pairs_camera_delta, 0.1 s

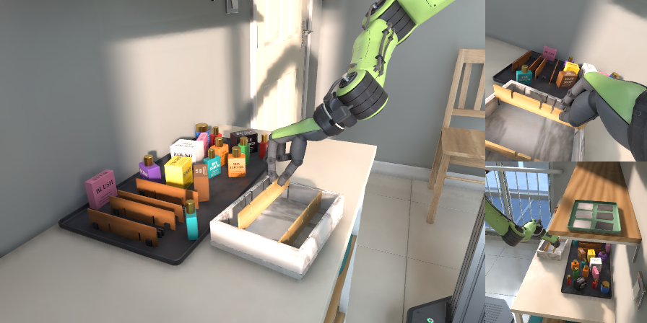R 71 34 711, -23 94 26, -82 -33 47, 0, tips 16 39 124, 24 52 126, 6 53 125, -10 43 56. Base. Camera 1189, -1 -91 -41

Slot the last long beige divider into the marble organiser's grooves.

position x=+0 y=+2 z=+1 thumb thumb_x=+2 thumb_y=+11 thumb_z=-4 index index_x=-2 index_y=-6 index_z=-2 middle middle_x=+0 middle_y=-4 middle_z=-2 ring ring_x=+0 ring_y=+0 ring_z=+0 | base forward=+0 left=+0 turn_left=+0.0
